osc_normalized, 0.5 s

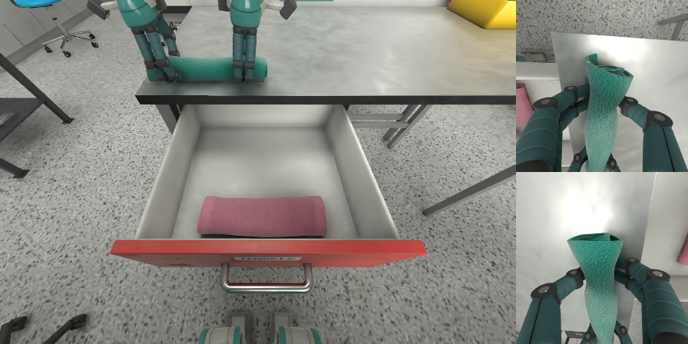R 590 31 824, 8 10 -99, -100 0 -8, 31, tips 0 -25 146, 12 22 147, -12 23 147. L 593 187 824, 8 -11 -99, 100 1 8, 31, tips 0 26 146, 12 -23 147, -12 -23 147. Base. Head 0 56. Camera 179 0 1027, 56 0 -83, 0 -100 0

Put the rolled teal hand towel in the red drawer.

[-0.004, 0.000, 0.000, 0.000, 0.000, 0.000, 0.72, 0.000, 0.031, -0.001, 0.000, -0.029, -0.003, 0.000, -0.034, -0.007, 0.000, 0.000, 0.000, 0.000, 0.000, 0.000, 0.70, 0.000, -0.029, -0.005, 0.000, 0.028, 0.000, 0.000, 0.027, 0.000, 0.000, 0.000, 0.000, 0.000, 0.000]
